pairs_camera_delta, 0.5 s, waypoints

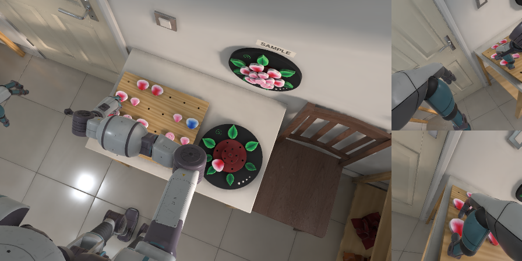R -381 -80 1443, -1 23 97, 59 -79 19, 29, tips 24 24 133, 25 92 135, 9 54 93. L -706 -92 1227, 0 22 98, -36 91 -21, 119, tips 22 14 152, 30 -130 154, 6 -130 154. Base. Camera 1412, 0 -23 -97

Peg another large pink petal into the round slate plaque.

R: position x=+0 y=+0 z=+1 grip=-7 thumb thumb_x=+0 thumb_y=+4 thumb_z=+0 index index_x=+0 index_y=-5 index_z=+0 middle middle_x=+0 middle_y=+0 middle_z=-1 | L: position x=+0 y=+0 z=+0
